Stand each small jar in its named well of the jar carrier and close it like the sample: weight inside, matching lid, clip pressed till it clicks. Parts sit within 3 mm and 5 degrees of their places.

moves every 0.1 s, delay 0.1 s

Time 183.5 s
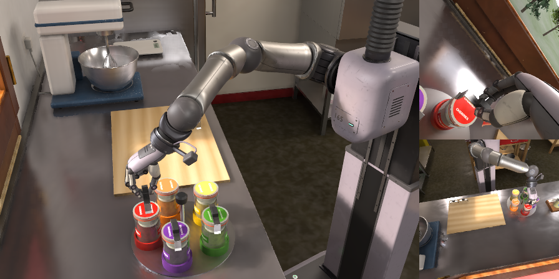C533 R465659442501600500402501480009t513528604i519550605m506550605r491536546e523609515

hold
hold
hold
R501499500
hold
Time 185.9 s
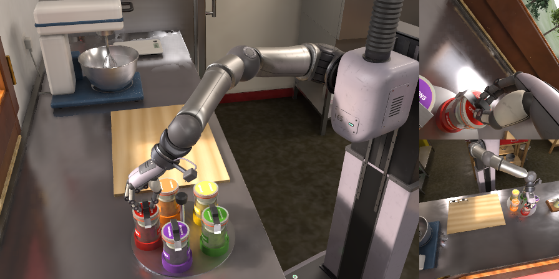C533 R465668442500600500402500480017t513524605i520554605m506554605r491535547e522614514

R501490499r501499505
R503483500r501500505
R509484501r500499504
R515490502r500500503
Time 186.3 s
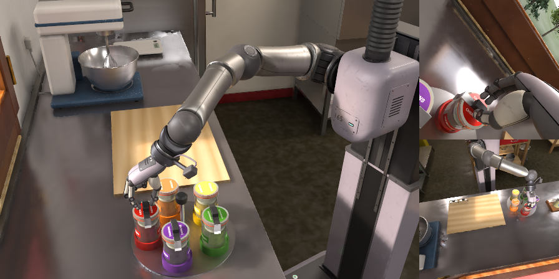C533 R465665441500600500402500480017t513524605i520554605m506554605r492534553e522613514

R514501502
R508509501
R503514500
R501515499
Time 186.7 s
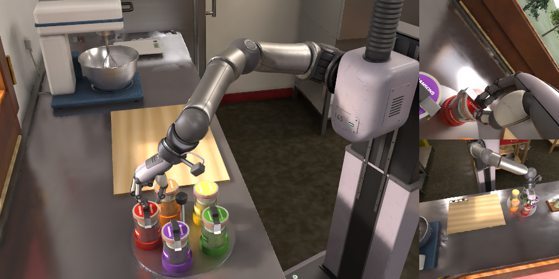C533 R469665442499600500402499480017t513524605i519554605m506554605r492534555e522610516

R501515500
Ri501501501m499501501
hold
R501514500i501502501
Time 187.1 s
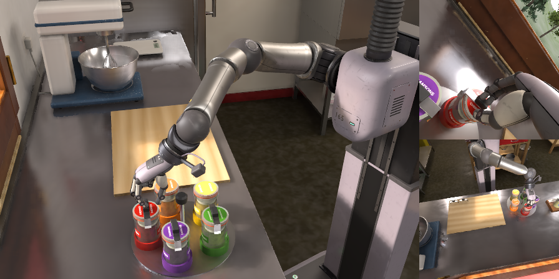C533 R469665442498600499402498480016t513524605i520553605m505553604r492534555e522610516

Rm500502502
Ri501503501
R502506500m500503502
R502493502
R504485514t500498500i500506502m500506502e495488518
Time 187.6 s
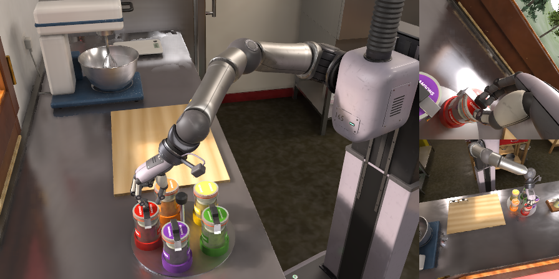C533 R469665442498600499402498480017t513524605i520554605m505554605r492534555e522610516

R506482533i500505501m500506501e490480539
R510485551i500501500m500502500e488476557
R513493563t500499500i500499499m500499499e490478566
R513499566m500498499e493484568
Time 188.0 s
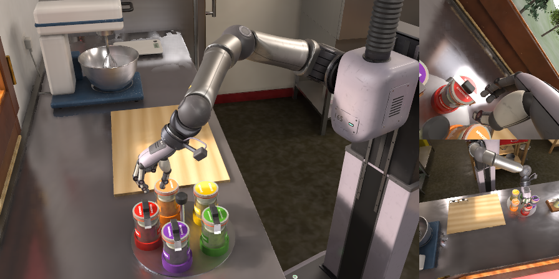C533 R470661453499600500402499480023t513523605i520558606m505559606r492534555e519605526

R513503567
R513505567
R514507567
R514507567
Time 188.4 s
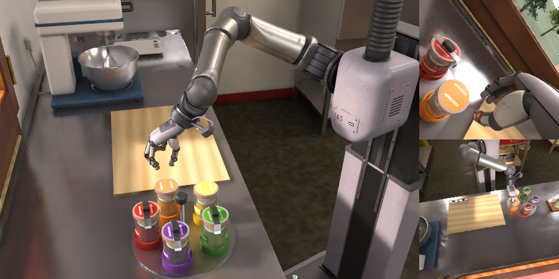C533 R474662476499600500402499480022t513522605i520557605m505557605r492534555e517600549

R513508567e512513568
R513508567
R513509567
R513508566
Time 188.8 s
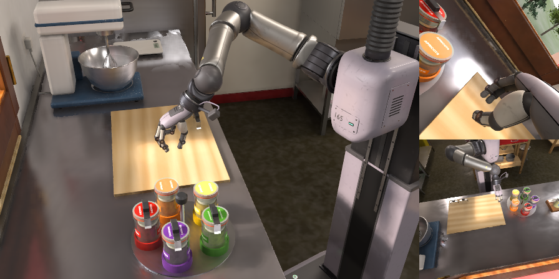C533 R477664499500600499402499480022t513522605i520557605m505557605r492534555e521603572

R514508566
R513508566
R513509565
R513509565
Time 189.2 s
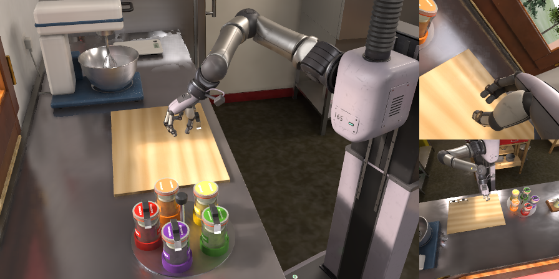C533 R481667521499600499402499480022t513522605i520557605m505557605r492534555e531615595

R513509565
R513509566e557577523
R513509567e559565515
R513509568e558552508
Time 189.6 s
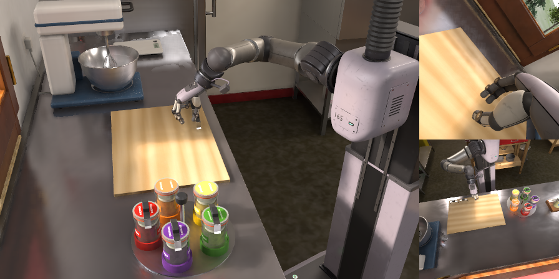C533 R485670543499600499402499479022t513522605i520557605m505557605r492534555e548641608

R512509569e555542503
R511508565
R510508558
R508505542
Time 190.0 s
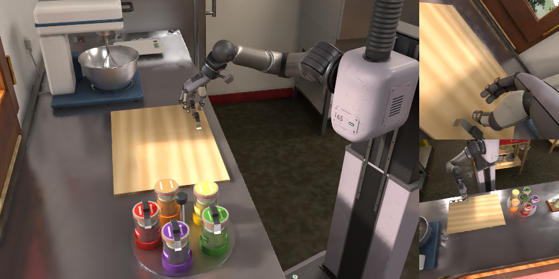C533 R489673565499600499402499479022t513522605i520557605m505557605r492534555e566657610

R505503524
R502501510
hold
hold
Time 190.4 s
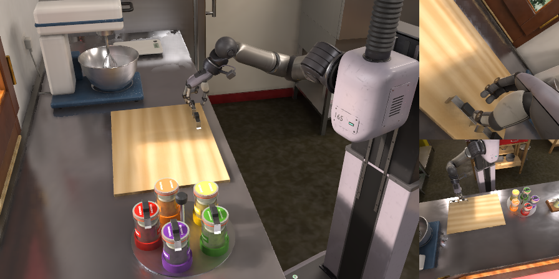C533 R490674574500600500402500480022t513522605i520557605m505557605r492534555e574661610

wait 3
R500500498
R499500497
hold
hold
